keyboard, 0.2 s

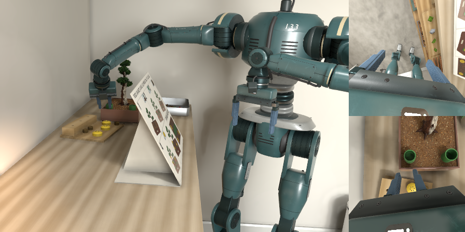R -287 373 1481, -1 85 53, 98 -8 15, 32. L 258 298 1022, 0 100 0, -81 0 59, 110. Base. Camera 1317, 1 26 96, 100 -5 0

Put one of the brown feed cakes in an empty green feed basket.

R> a3 f3 s14 k1 q8
